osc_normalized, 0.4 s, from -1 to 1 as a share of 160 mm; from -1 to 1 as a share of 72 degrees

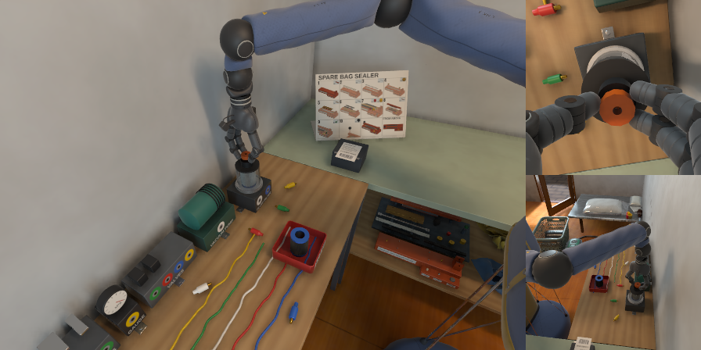R 881 -23 202, 0 0 -100, 98 -17 0, 27, tips 0 -24 175, 15 25 177, -15 26 177. Camera 399 528 725, 46 -61 -64, -82 -57 -5

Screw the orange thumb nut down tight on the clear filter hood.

[-0.003, -0.010, 0.004, 0.000, 0.001, 0.255, 0.57, 0.000, -0.030, 0.006, 0.000, 0.007, 0.005, 0.000, -0.002, 0.007]
